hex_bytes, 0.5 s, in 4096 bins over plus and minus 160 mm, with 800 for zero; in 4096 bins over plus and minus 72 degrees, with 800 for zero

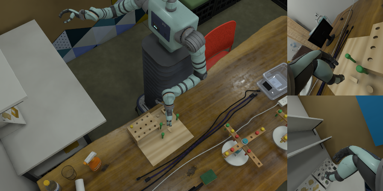R -551 1230 1284, -81 23 -55, -59 -15 80, 42, tips 13 12 104, 18 67 105, 3 67 105. L 117 1656 751, 1 100 0, -13 0 99, 31, tips 13 -18 104, 18 -61 105, 3 -61 105. Base. Camera 1809, -2 87 50, 100 3 0

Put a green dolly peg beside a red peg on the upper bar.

7FE80580B8008008007958008008008008008008008008009F58BC9068027FD8309E4800800800800800800800800800800800800
